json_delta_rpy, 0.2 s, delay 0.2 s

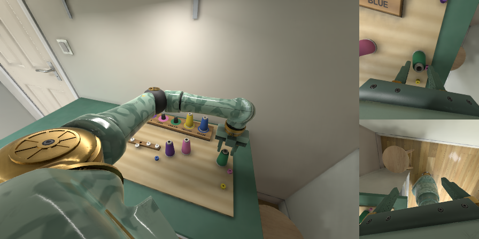R 388 -326 220, -1 0 -100, -65 -76 1, 110. L 509 180 102, 0 0 -100, 44 -90 0, 43. Base. Head 48 39. Camera 139 64 545, 52 58 -63, 74 -67 0

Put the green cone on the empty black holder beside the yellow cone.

{"left": {"position": {"x": -0.3, "y": 0.1, "z": -0.8}, "rotation": {"roll": 0.0, "pitch": 0.1, "yaw": 0.0}}}
